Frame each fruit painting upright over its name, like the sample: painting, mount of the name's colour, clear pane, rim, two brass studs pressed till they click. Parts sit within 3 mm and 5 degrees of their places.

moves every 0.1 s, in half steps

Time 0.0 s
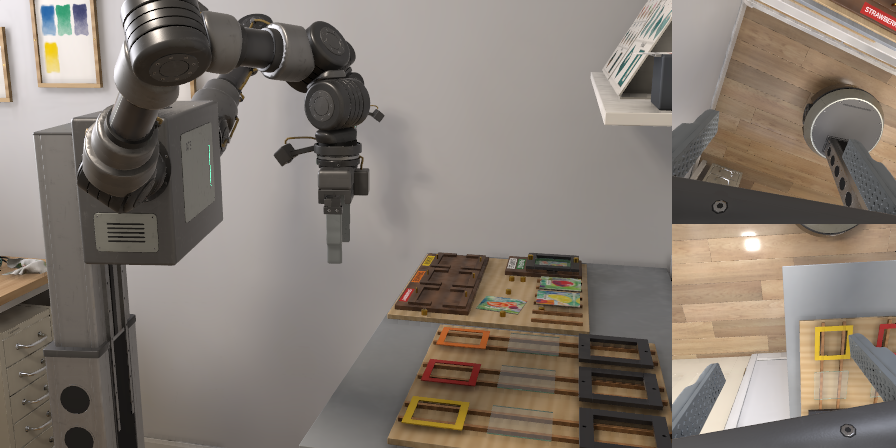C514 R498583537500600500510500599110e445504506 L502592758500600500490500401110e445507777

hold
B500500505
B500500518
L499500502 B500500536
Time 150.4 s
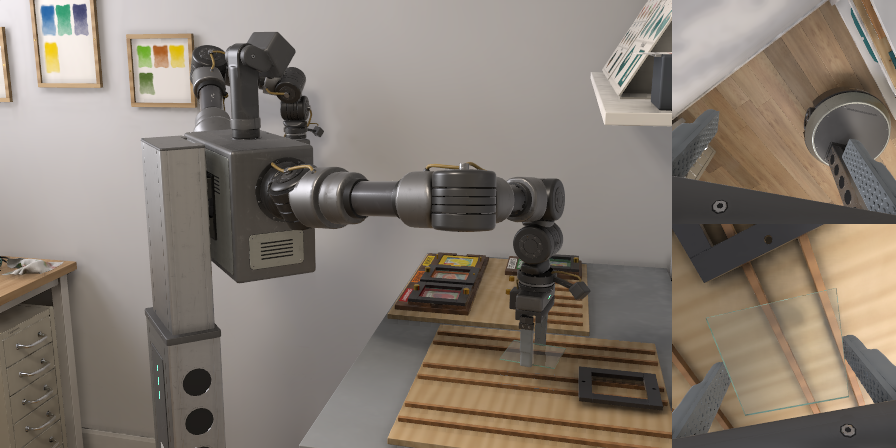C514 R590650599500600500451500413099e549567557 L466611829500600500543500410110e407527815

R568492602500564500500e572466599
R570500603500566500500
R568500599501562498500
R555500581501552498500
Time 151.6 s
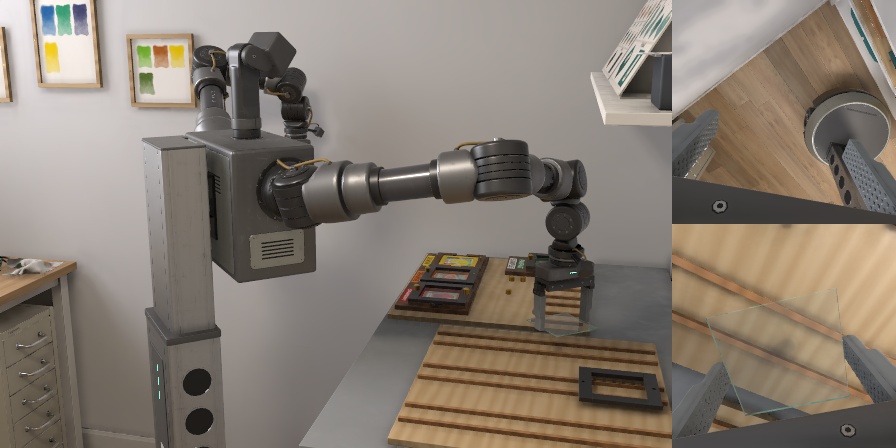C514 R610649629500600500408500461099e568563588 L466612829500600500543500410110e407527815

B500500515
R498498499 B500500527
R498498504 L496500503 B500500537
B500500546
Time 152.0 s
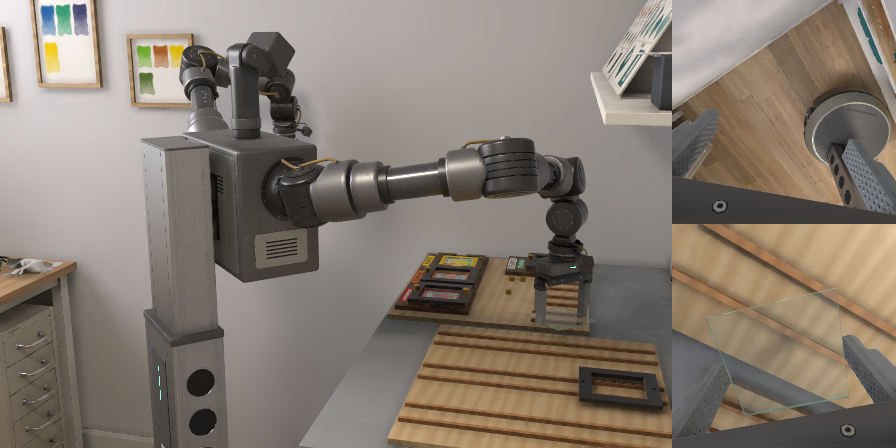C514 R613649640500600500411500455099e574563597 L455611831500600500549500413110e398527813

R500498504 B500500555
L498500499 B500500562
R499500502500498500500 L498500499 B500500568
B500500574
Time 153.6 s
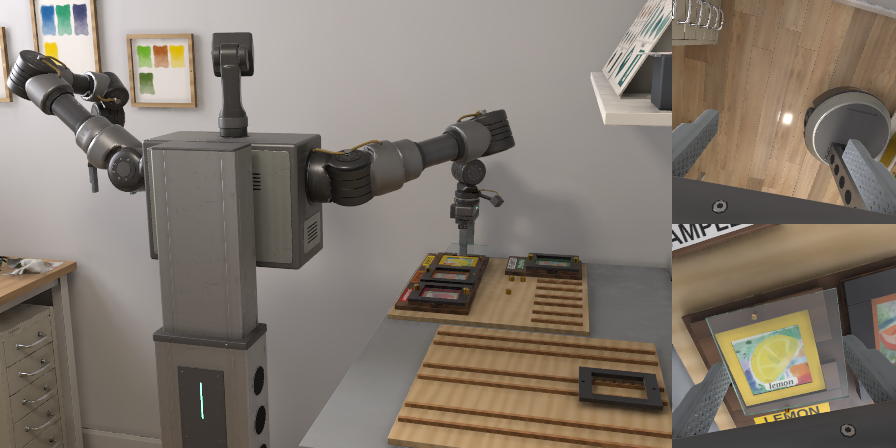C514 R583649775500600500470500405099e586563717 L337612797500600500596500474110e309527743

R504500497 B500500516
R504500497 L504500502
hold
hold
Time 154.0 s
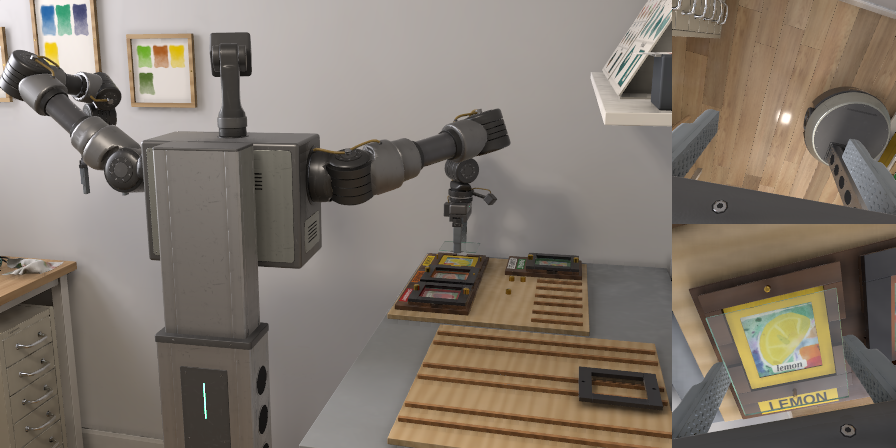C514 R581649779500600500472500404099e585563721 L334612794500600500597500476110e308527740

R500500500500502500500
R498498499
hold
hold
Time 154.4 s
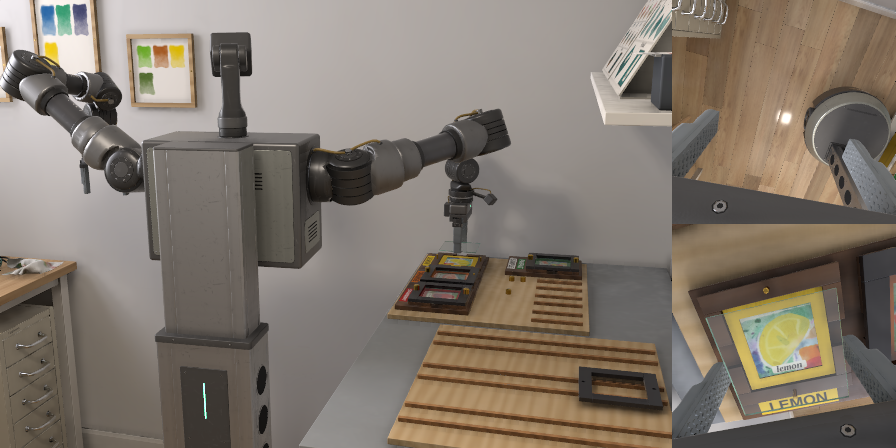C514 R581649778500600500471500404099e585563720 L334612794500600500597500476110e308527740

hold
R497532505505500503500
R494560508512498504500
R495550504
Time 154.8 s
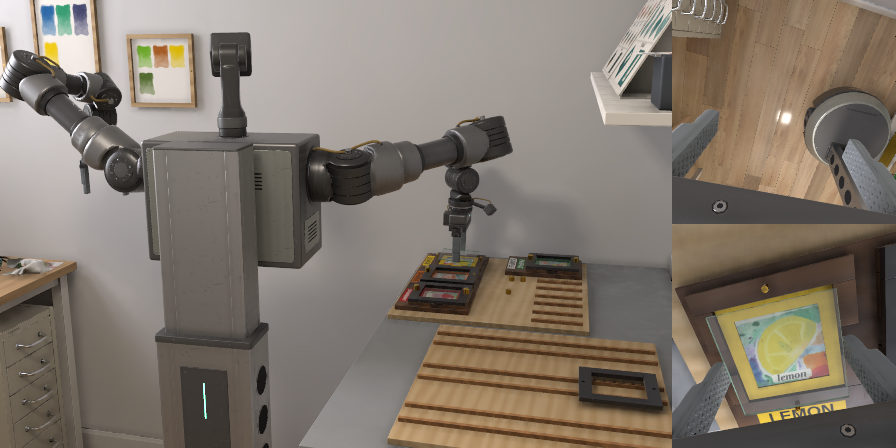C514 R580655779499600503472503404099e587567719 L334612794500600500597500476110e308527740

R501520503504500502500
R502504501
R503500499
R503500499499500497500
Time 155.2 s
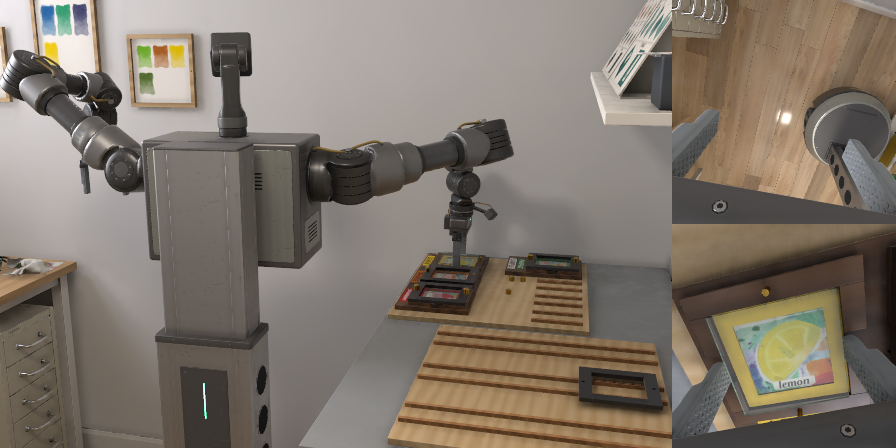C514 R580658780498600505472504404099e587568719 L334612794500600500597500476110e308527740

R501502498498500495500
R500502496498500495500
R500502496
R499502497496500500500
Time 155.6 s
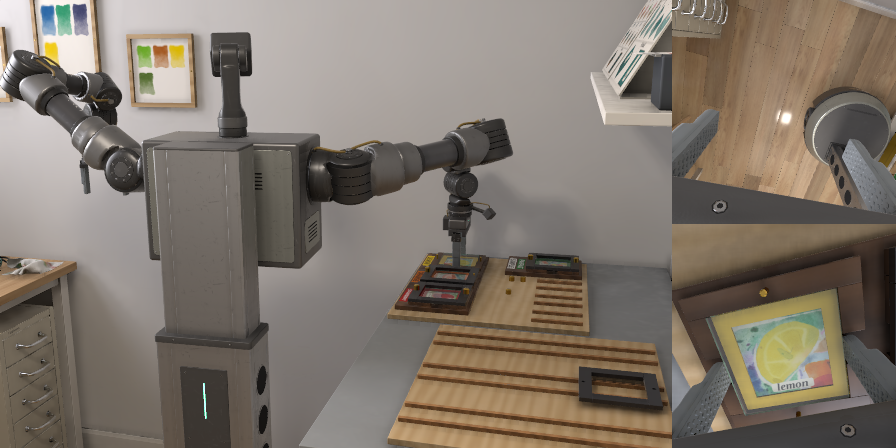C514 R580658779501600504472504404099e587568720 L334612794500600500597500476110e308527740

R499506497493500501500
R500506500
R500504500497500501500
R500504500
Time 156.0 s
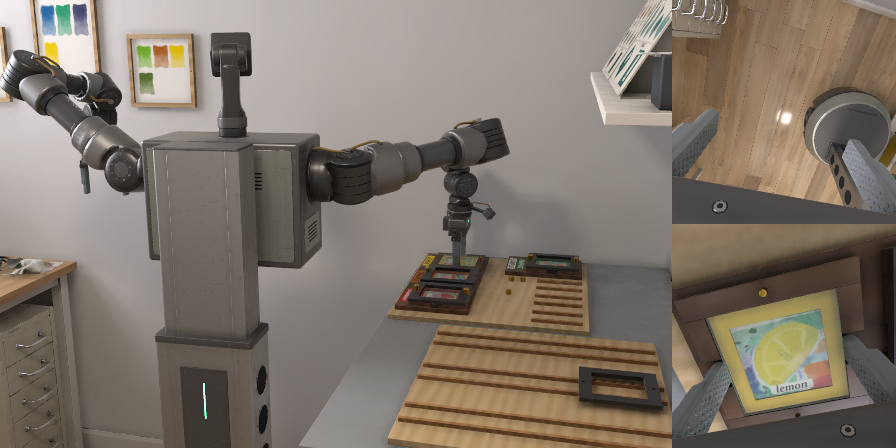C514 R580659779500600500472500404099e585568722 L334612794500600500597500476110e308527740

hold
hold
R500504500500500500510
R500504500500500500508
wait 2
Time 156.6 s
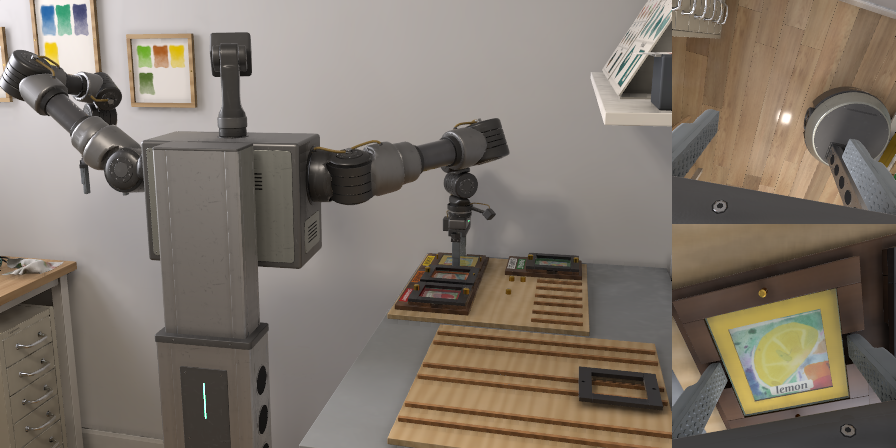C514 R580659779500600500472500404107e585569722 L334612794500600500597500476110e308527740

hold
hold
hold
hold
R500476500500502500500
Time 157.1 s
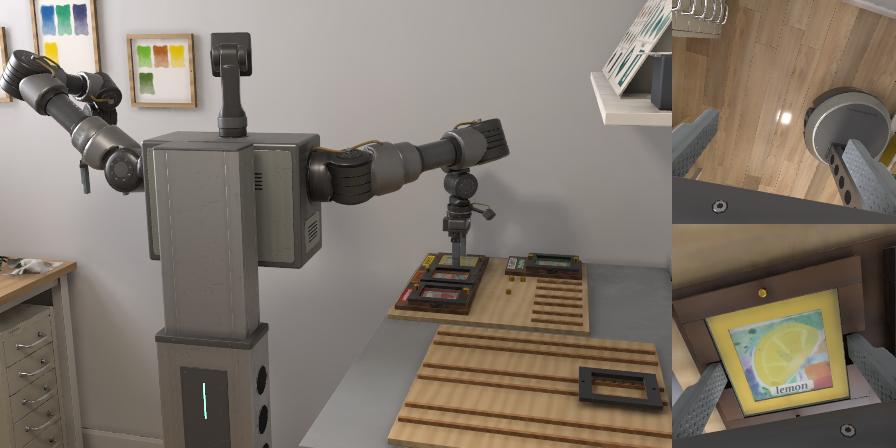C514 R580659779500600500472500404107e585569722 L334612794500600500597500476110e308527740

R504452500500506500500
R520446497500520500500
R537458495500532500460
R550478495500536500460e502486492
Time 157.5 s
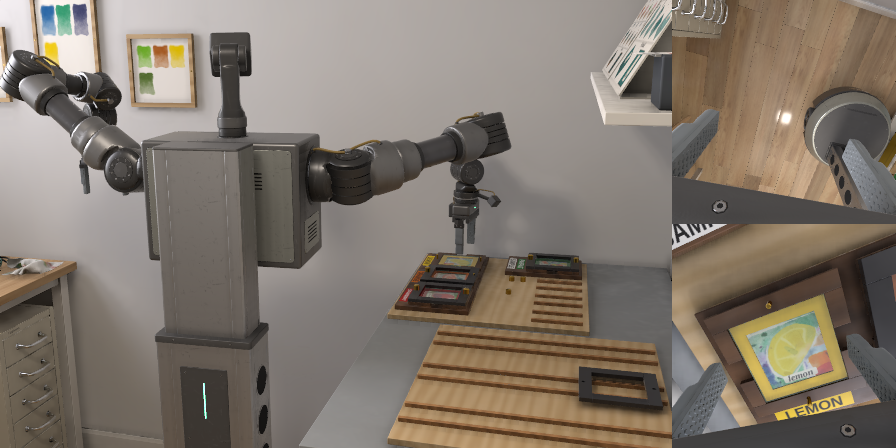C514 R585649778500600500457500410099e586564720 L334612794500600500597500476110e308527740

R555494495500538500460e499486497
R556500496500538500460e499490497
R553500494500536500460
R542498493500530500471
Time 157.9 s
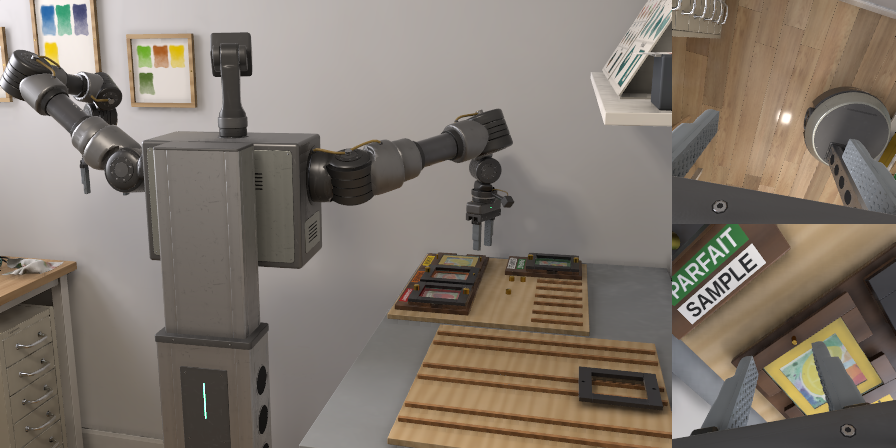C514 R596649778500600500436500423049e586563719 L334612794500600500597500476110e308527740

R532500494498524499500
R517500498
R504500500501504498500
hold
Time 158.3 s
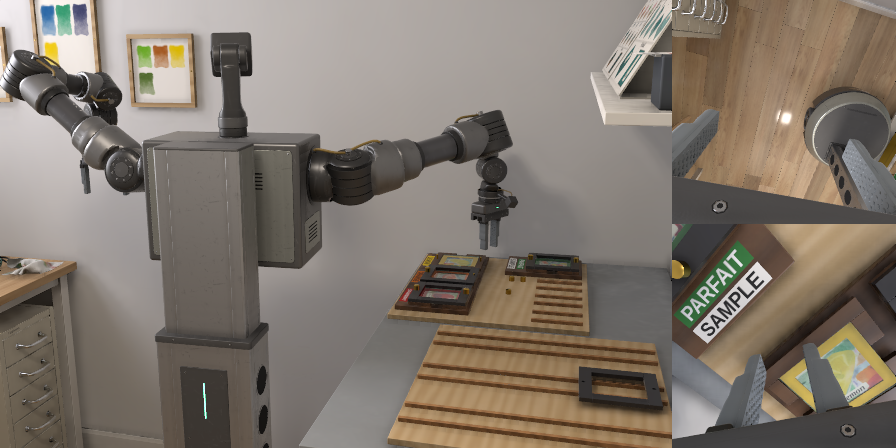C514 R600649777500600500428500431034e586564720 L334612794500600500597500476110e308527740

R500500500500500500500
hold
hold
hold
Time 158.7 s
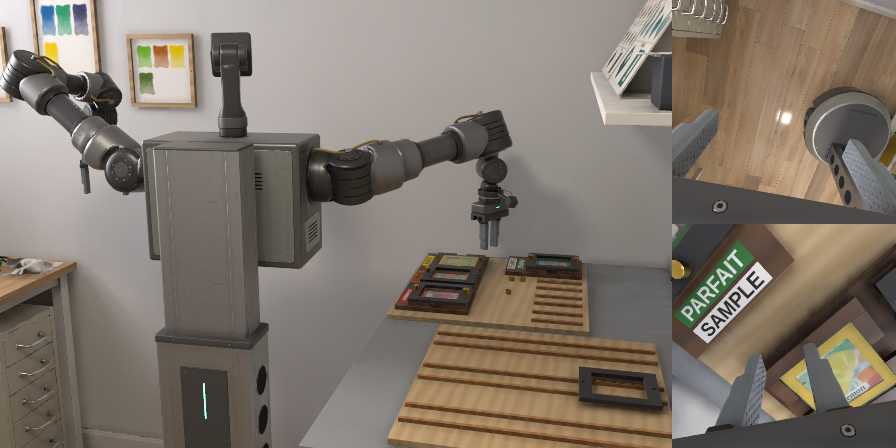C514 R600649777500600500428500431034e586564720 L334612794500600500597500476110e308527740

B500500495
B500500487
B500500477
R504500497 B500500467
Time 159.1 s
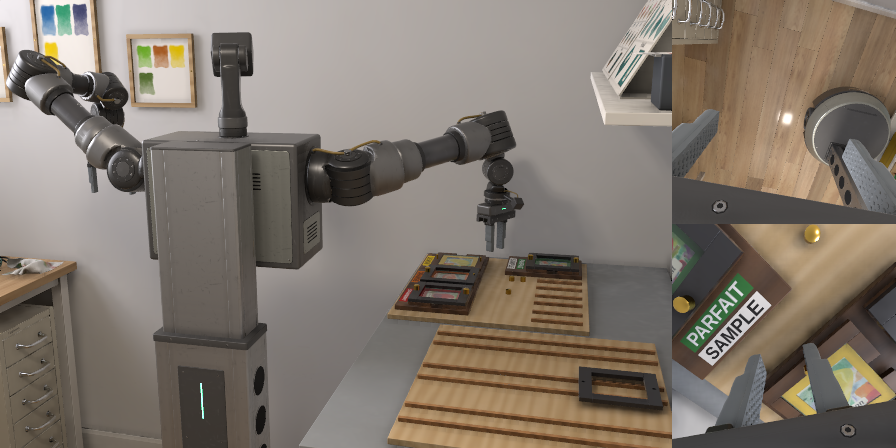C514 R605649769500600500425500434034e587564715 L340612799500600500596500472110e310527744

L504498500 B500500458
R502502496 B500500450
L502500501 B500500443
R501500498 L502500501 B500500437
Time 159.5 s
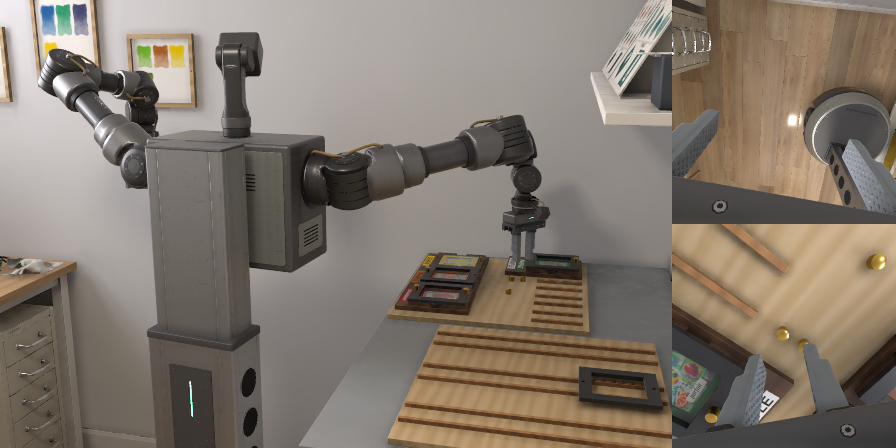C514 R618649741500600500415500447034e592564692 L361612813500600500590500457110e322527762

B500500432
R501500498 B500500427
B500500423
B500500420
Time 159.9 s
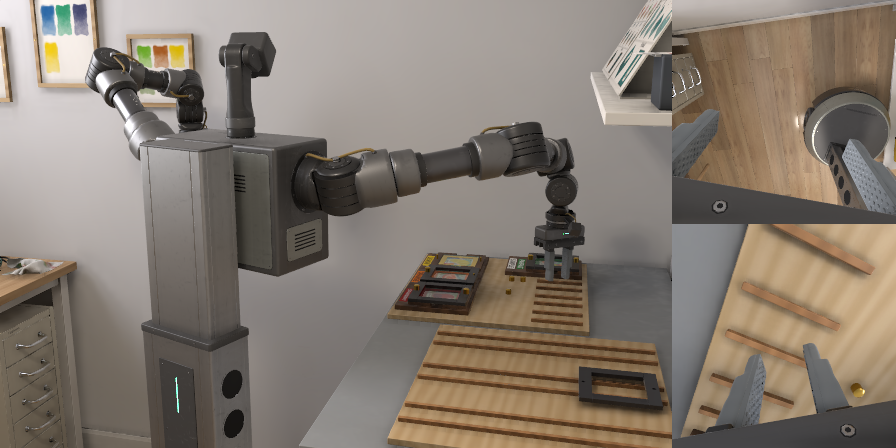C514 R629649699500600500406500467034e593564658 L395612826500600500579500438110e344527785

B500500419
L500500500 B500500418
B500500418
B500500420
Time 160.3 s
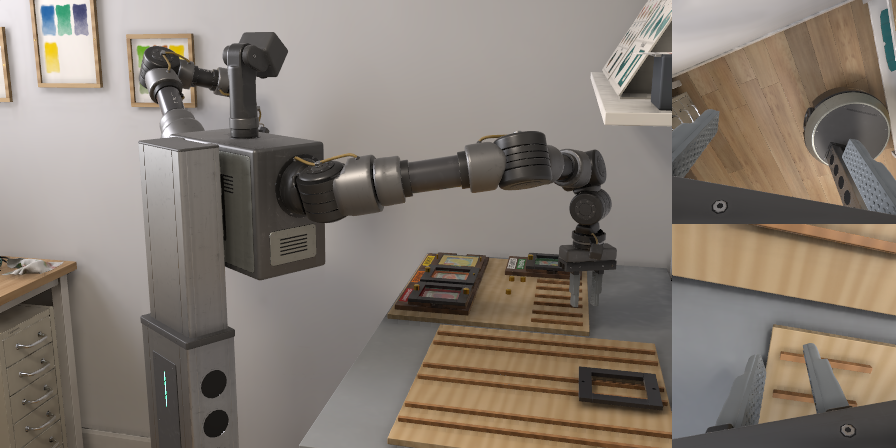C514 R630649652500600500400500491034e585564621 L433612832500600500561500421110e375527804

B500500423
B500500427
B500500432
B500500439
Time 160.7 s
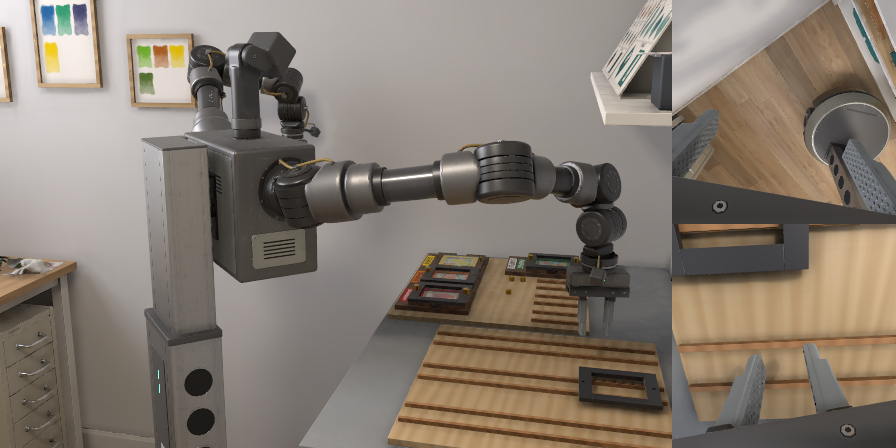C514 R621649611500600500401500512034e570564589 L467612829500600500543500410110e405527815

B500500447
R499498502 L497500501 B500500454
B500500463
L497500501 B500500471
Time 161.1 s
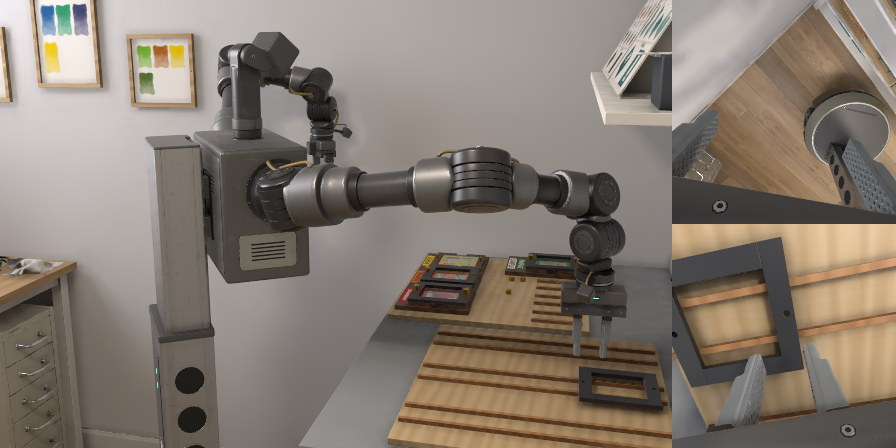C514 R611649588500600500403500525034e556564571 L487612824500600500531500405110e425527818

R501500503 L497500501 B500500481
B500500490
R500498504 L496500503
hold
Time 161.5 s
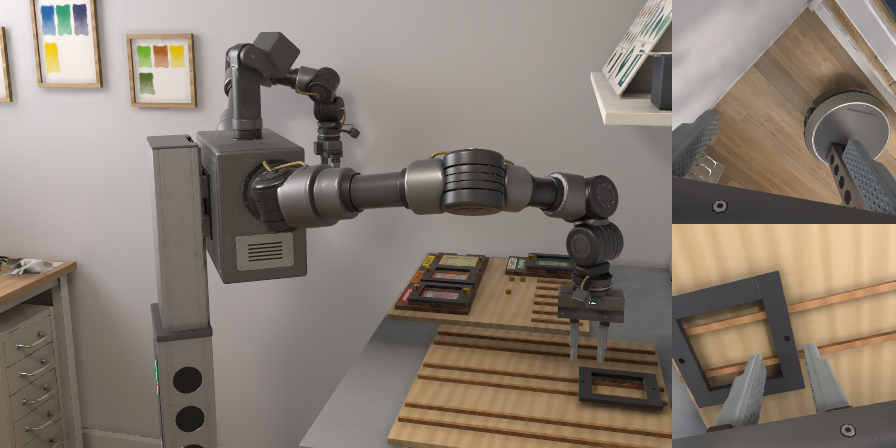C514 R609649584500600500404500527034e553564567 L491611822500600500528500404110e431527818

hold
L500500500
hold
hold
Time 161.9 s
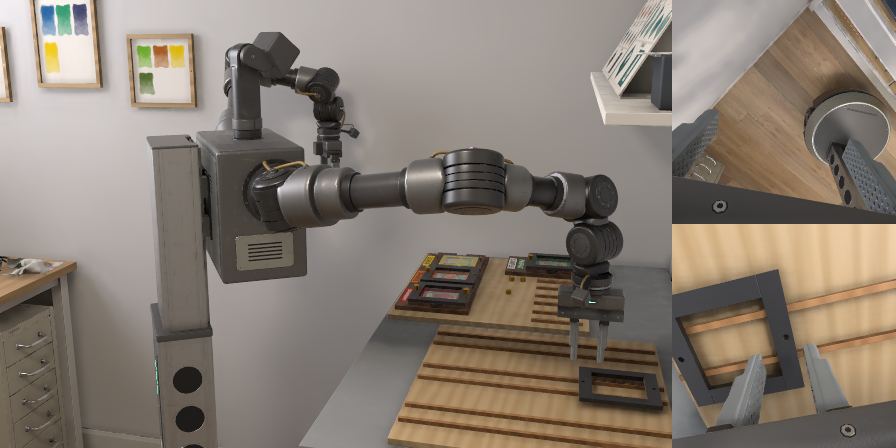C514 R609649584500600500404500527034e553564567 L491612823500600500529500404110e430527818

R500500500
R500500500
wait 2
R499520497
R498540495500502500500
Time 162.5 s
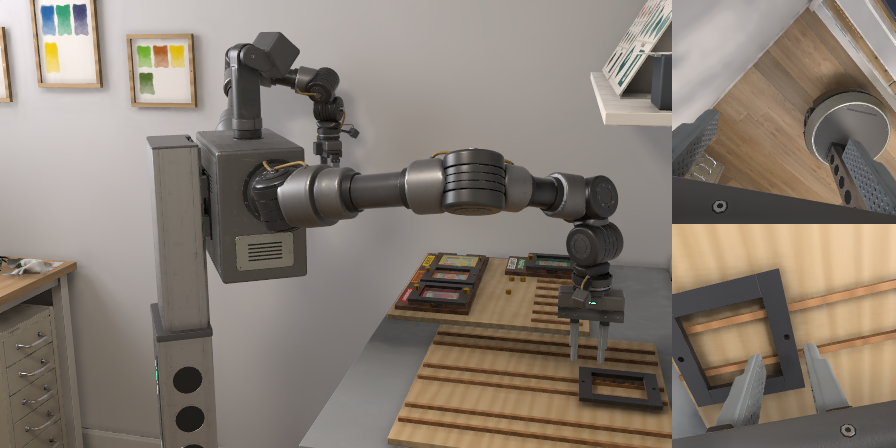C514 R609649584500600500404500527034e553564568 L491612823500600500529500404110e430527818

R498542495
R499534497
R498528499
R500524500
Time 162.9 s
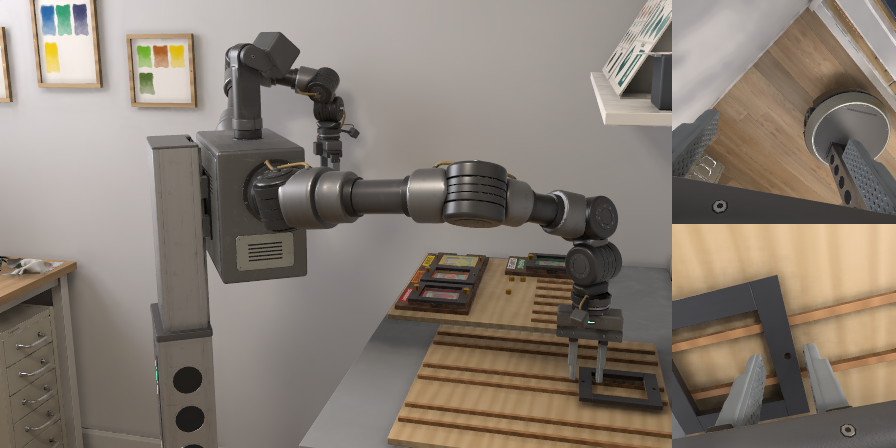C514 R609658583500600500404500528034e554569567 L491612823500600500529500404110e430527818

R500516500
hold
hold
R500500500500500500476
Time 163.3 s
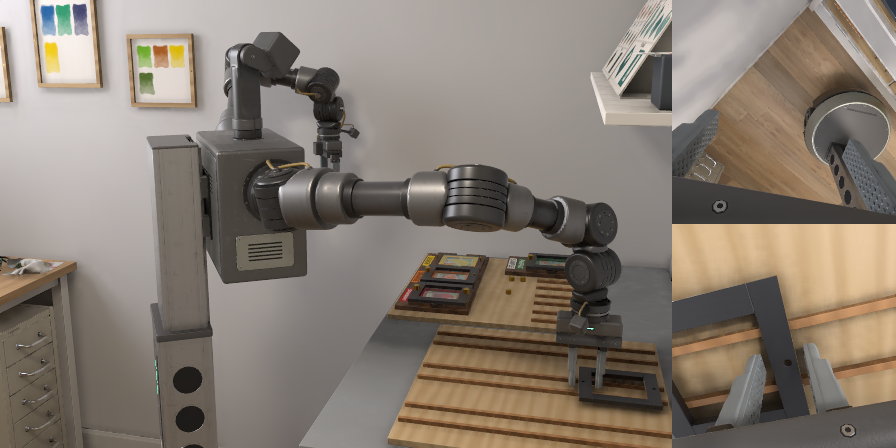C514 R609661583500600500404500528034e554570567 L491612823500600500529500404110e430527818

hold
hold
hold
hold
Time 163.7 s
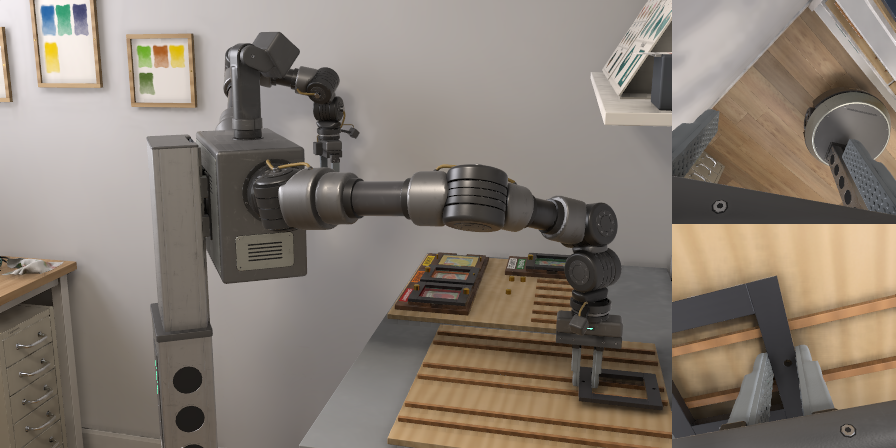C514 R609661583500600500404500528021e554570567 L491612823500600500529500404110e430527818

hold
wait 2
R499470506500508500500
R499444520500520500500
R492440559500536500500
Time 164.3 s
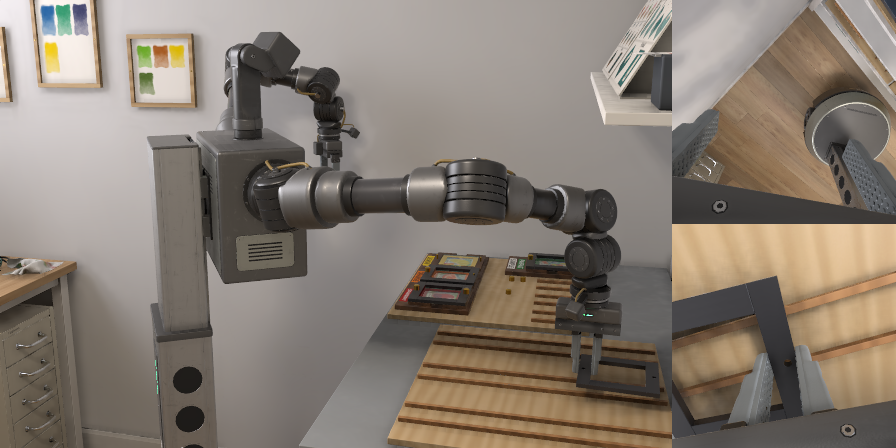C514 R609655585500600500406500535021e553568567 L491611822500600500529500404110e430527818

R486454599500552500500e511466531
R484476620500562500500e520474547
R484492629500568500500e526480561
R484500629500568500500e529490570
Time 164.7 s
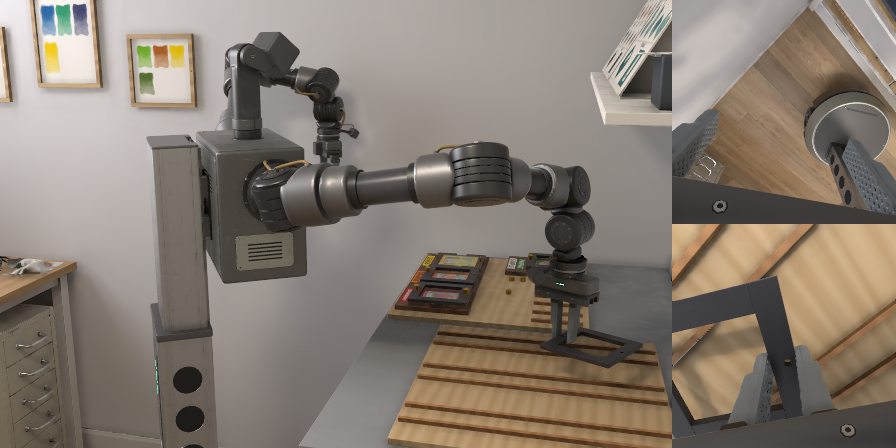C514 R605649612500600499434501575021e557562577 L491612823500600500529500404110e430527818

R484500625500564500500e526486575
R485500605502556501500e520490565
R489498576502542501500
R494500542502524501500
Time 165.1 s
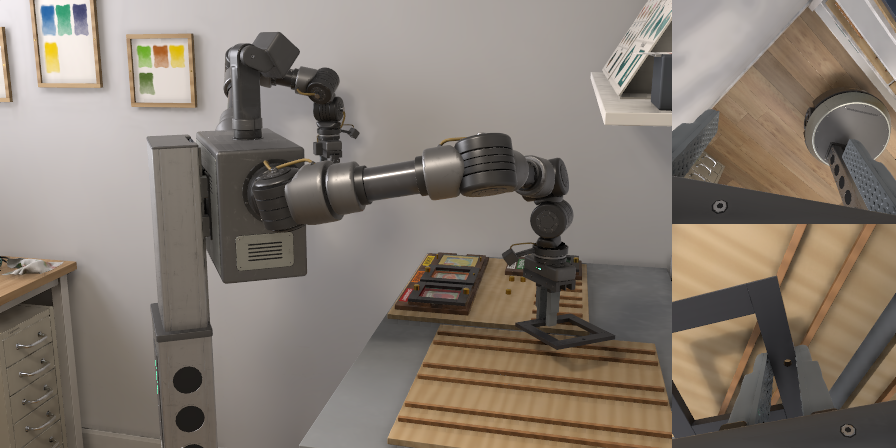C514 R603649631500600500463500593021e562561590 L491612823500600500529500404110e430527818

hold
hold
hold
R500498500
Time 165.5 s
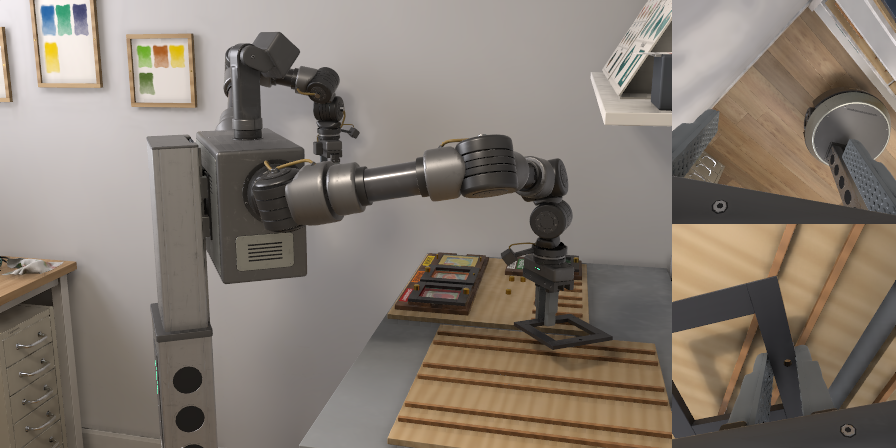C514 R603649633499600500466500594021e562561591 L491611822500600500529500404110e430527818

hold
R499498502
R500498500
hold
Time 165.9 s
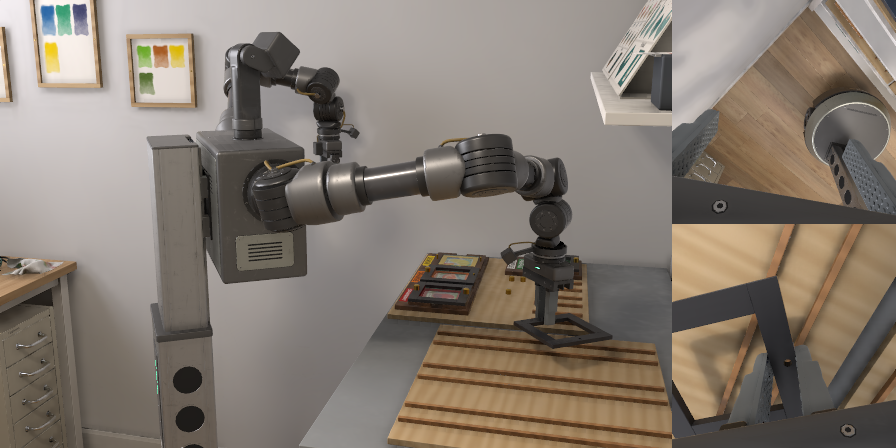C514 R603649633499600500466500594021e562561591 L491612823500600500529500404110e430527818

R500498500
hold
hold
B500500502
B500500509
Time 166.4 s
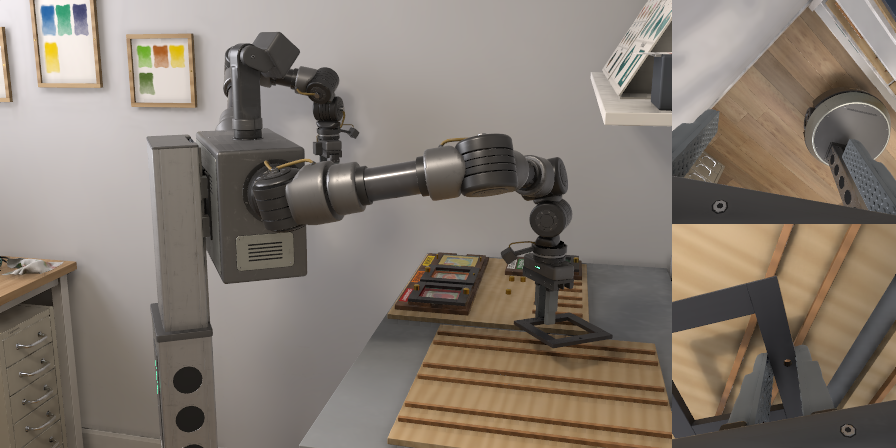C514 R603649634499600500466500594021e562561592 L490612823500600500529500404110e430527818

B500500520
L497500501 B500500531
R498498504 B500500540
R498498504 L496502503 B500500549
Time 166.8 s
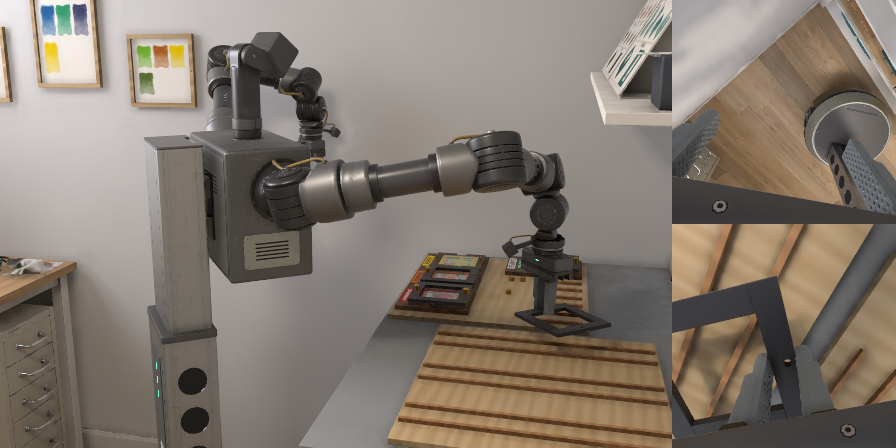C514 R606649651499600500457500590021e569561602 L475612827500600500538500408110e418527817

B500500557
R499500502 L497500501 B500500564
B500500570
R499498502 B500500574
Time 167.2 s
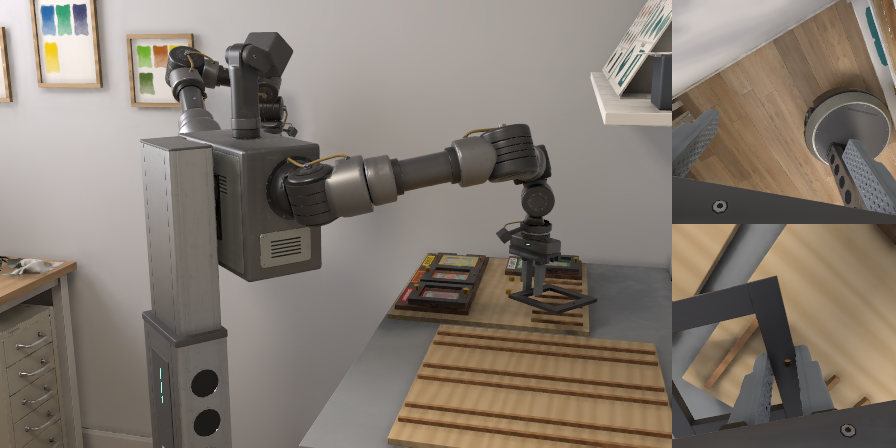C514 R607649680499600500442500582021e580561629 L448612831500600500553500415110e391527811

R499498502499498497500 B500500577
L498498499 B500500581
R500498500500500500500 B500500581
B500500580
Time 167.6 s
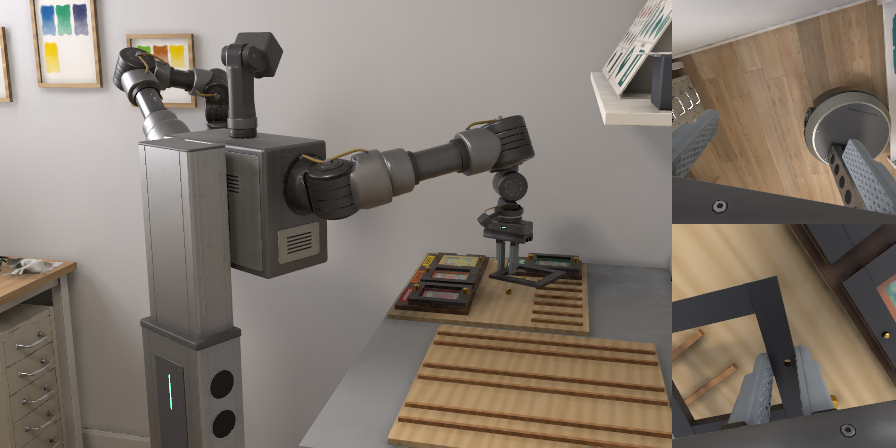C514 R599649725500600500422500563021e586561664 L405612829500600500574500433110e359527796

B500500579
B500500575
B500500570
B500500564
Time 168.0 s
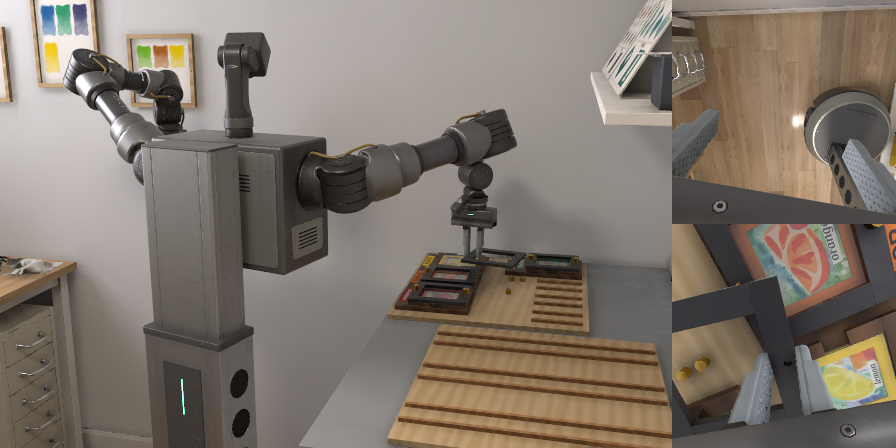C514 R584649759500600500410500544021e584561698 L371612818500600500587500450110e333527775

B500500558
R501500498 L503500499 B500500550
R502500496 B500500540
B500500530
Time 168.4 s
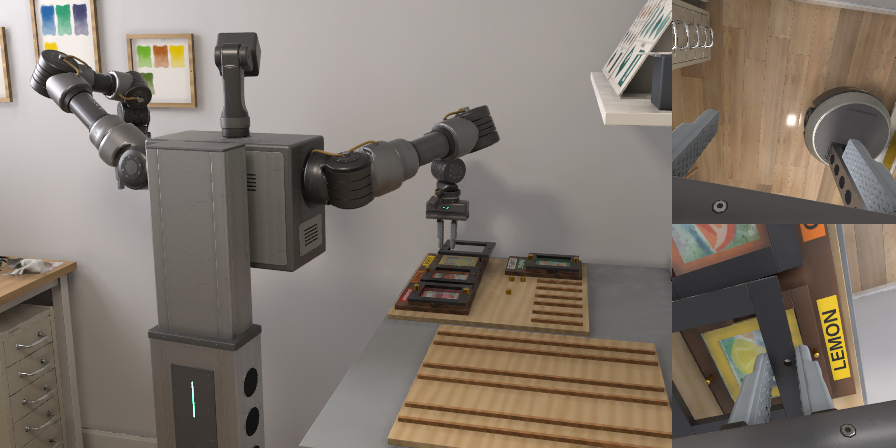C514 R570649778500600500405500531021e578561719 L352612807500600500593500463110e319527758

L503498499 B500500521
R503500499 B500500511
R504500497 L504498502
hold
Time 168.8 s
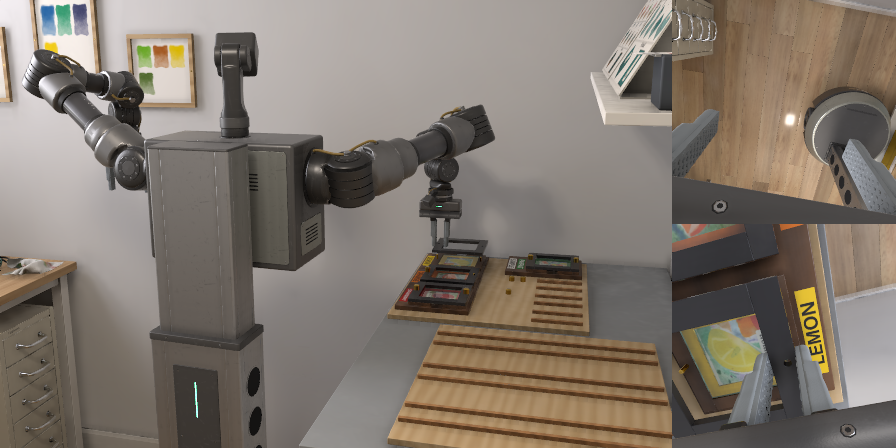C514 R567649782500600500404500529021e577561725 L348612805500600500594500466110e316527754

hold
hold
hold
R494518503
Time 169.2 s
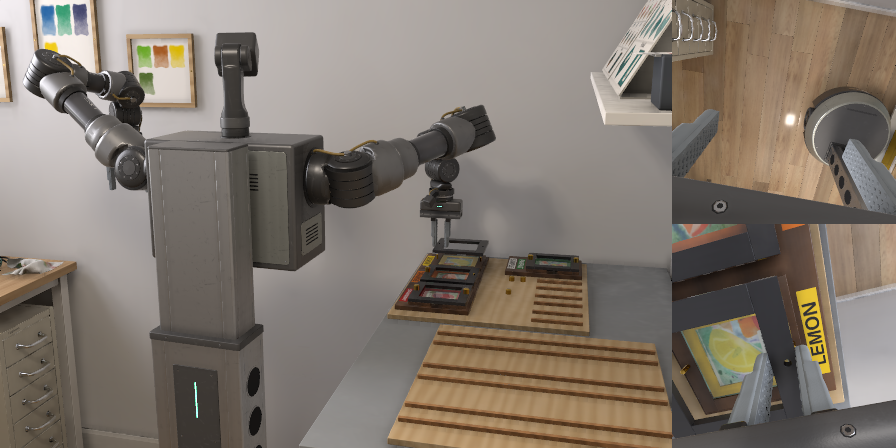C514 R567649782500600500404500529021e577561725 L348611805500600500594500466110e316527754

R492536507500498500500
R494532506
R498518504
R497508501
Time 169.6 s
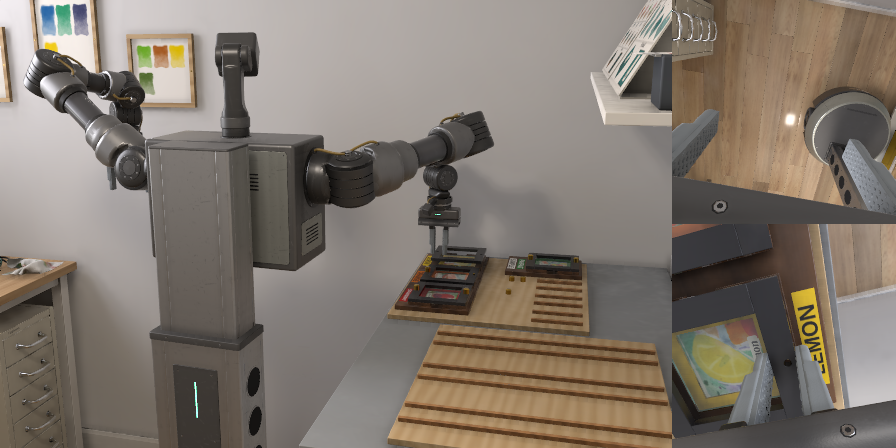C514 R566655783500600500404500528021e576565727 L349611805500600500594500466110e316527754

R498508499
R499512497
R501514498
R502512501
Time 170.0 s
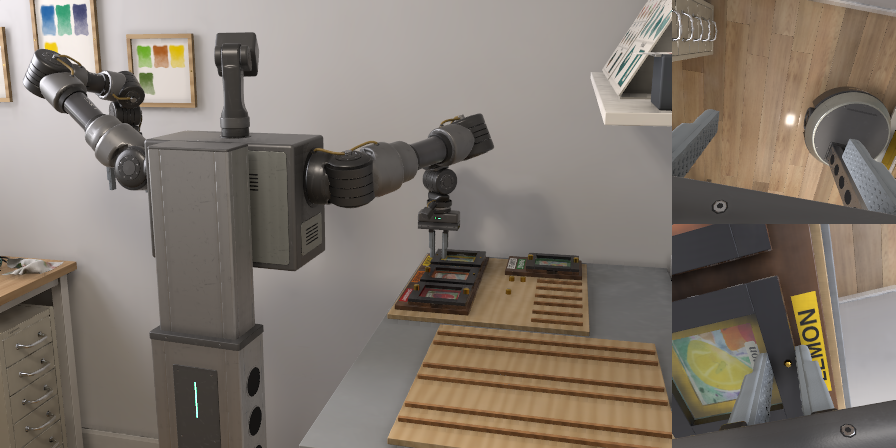C514 R566658783500600500404500528021e576566727 L349611805500600500594500466110e316527754

R500506500
hold
hold
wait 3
R502502501
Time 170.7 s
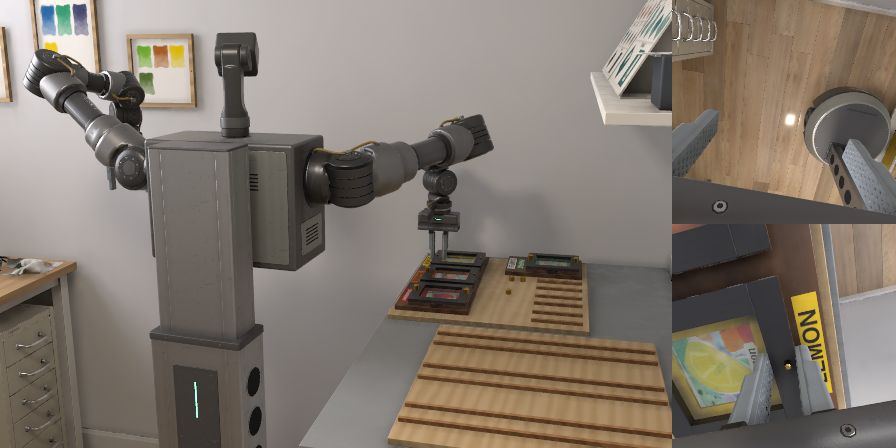C514 R566658783500600500404500528021e576567727 L349611805500600500594500466110e316527754

hold
R501502498
hold
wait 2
R500502500500500500510
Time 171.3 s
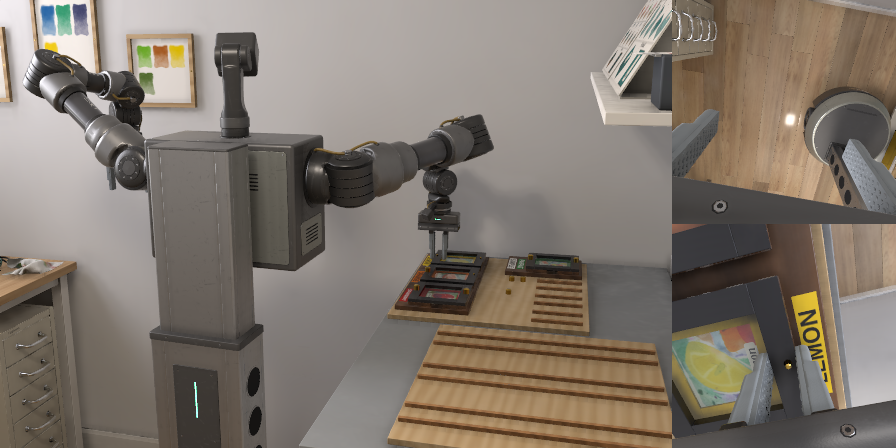C514 R566658783500600500404500528021e576567727 L348611805500600500594500466110e316527754

R500502500500500500509
hold
hold
hold
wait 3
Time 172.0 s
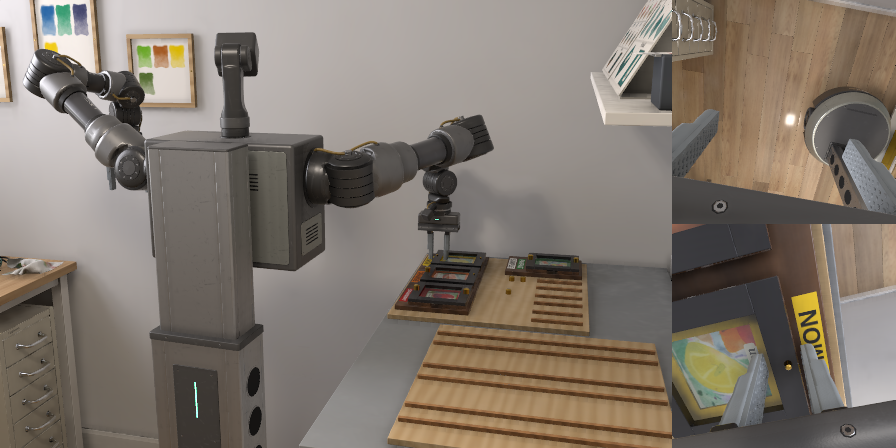C514 R566658783500600500404500528030e576567727 L349611805500600500594500466110e316527754

R503478499500498500500
R507456495500494500500
R528452476500484500500
R552466457500472500494e529472454
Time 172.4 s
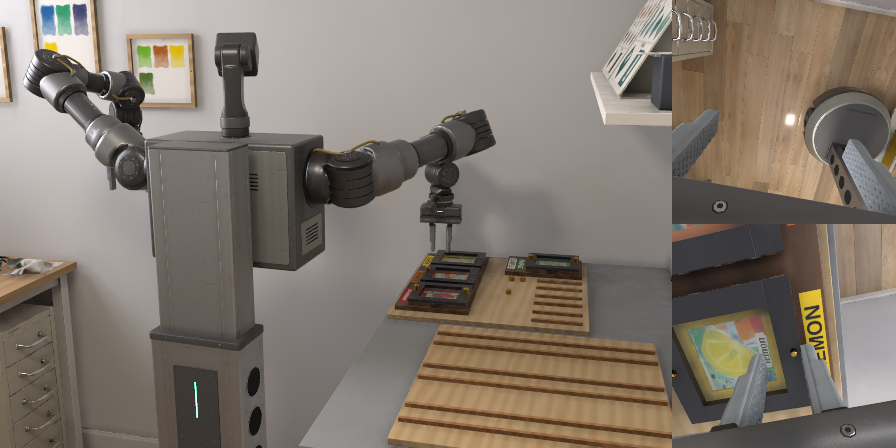C514 R569651781500600500402500522030e578563724 L348612805500600500594500466110e316527754

R572482445500466500500e534478444
R578494442500466500500e535488442
R578500442500466500500e534494441
R577500444500464500500
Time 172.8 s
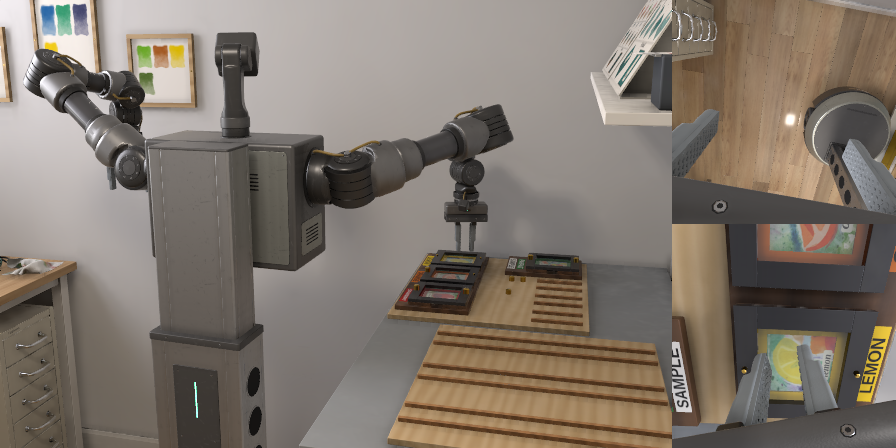C514 R583649771500600500400500500024e585560711 L349611805500600500594500466110e316527754

R578500442500462500500
R576500441500464500500
R576500441500464500500
R579500440498464499500
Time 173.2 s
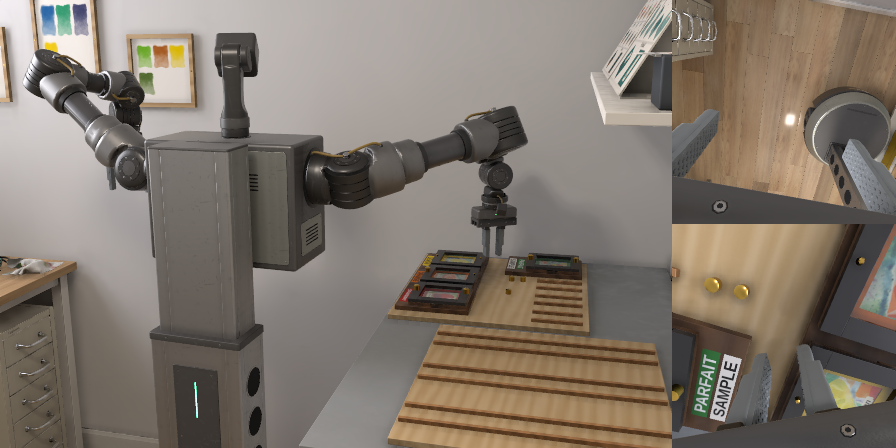C514 R601649756499600500405499470024e591560699 L348611805500600500594500466110e316527754

R577502444498464499500
R572510445500466500500
R550524461501474498500
R530536477501482498500e509528487
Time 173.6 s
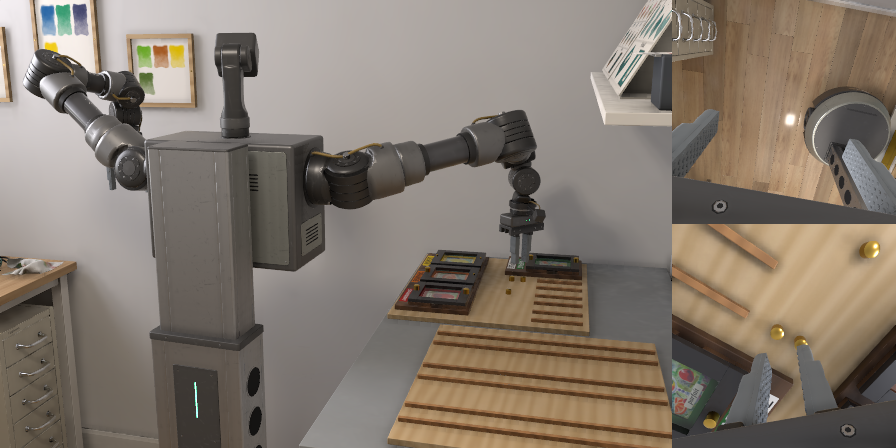C514 R615651746499600500413499450024e594562692 L348611805500600500594500466110e316527754

R514526491e506526497
R504510497e503510499
hold
hold
